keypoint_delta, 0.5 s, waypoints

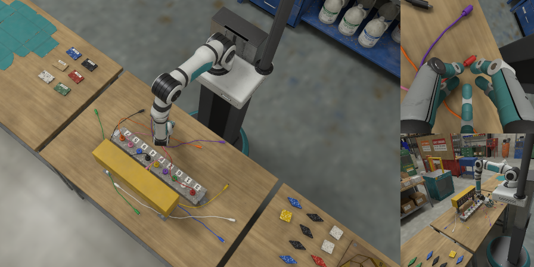R -88 1911 952, 2 72 70, 94 22 -25, 28, tips 0 -22 146, 21 -7 147, 13 18 147, -13 18 146, -21 -7 147. Base. Camera 1965, 5 90 42, 100 -6 0

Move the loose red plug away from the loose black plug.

R498501501t500500500i500500500m500500500r500500500l500500500 B500500500
